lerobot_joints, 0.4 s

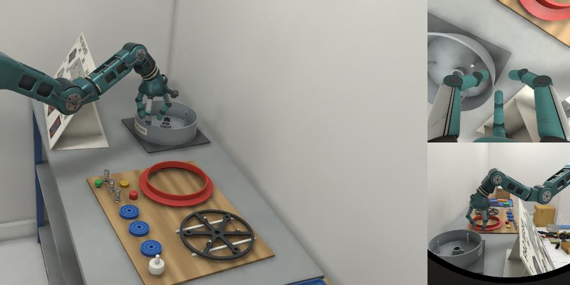R joints -23 49 68 -14 -79 -160, 639 213 118, 1 0 -100, -100 -3 -1, 44, tips 0 -30 152, 26 15 152, -27 15 152. Torso joints 643. Base. Camera 108 -1301 945, 40 78 -49, 91 -39 13
{"j1.pos": -23.4, "j2.pos": 49.2, "j3.pos": 67.7, "j4.pos": -14.1, "j5.pos": -79.0, "j6.pos": -160.3, "grip.pos": 30, "thumb_x.pos": 0.0, "thumb_y.pos": -30.3, "thumb_z.pos": 152.4, "index_x.pos": 26.1, "index_y.pos": 15.0, "index_z.pos": 152.4, "middle_x.pos": -26.5, "middle_y.pos": 15.3, "middle_z.pos": 152.1, "t1.pos": 643.4, "forward.pos": 0.0, "left.pos": 0.0, "turn_left.pos": 0.0}

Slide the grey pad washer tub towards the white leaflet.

{"j1.pos": -23.1, "j2.pos": 54.5, "j3.pos": 51.2, "j4.pos": -18.2, "j5.pos": -69.8, "j6.pos": -152.0, "grip.pos": 30, "thumb_x.pos": 0.0, "thumb_y.pos": -30.8, "thumb_z.pos": 152.4, "index_x.pos": 26.0, "index_y.pos": 15.4, "index_z.pos": 152.4, "middle_x.pos": -26.6, "middle_y.pos": 15.4, "middle_z.pos": 152.1, "t1.pos": 643.4, "forward.pos": 0.0, "left.pos": 0.0, "turn_left.pos": 0.0}
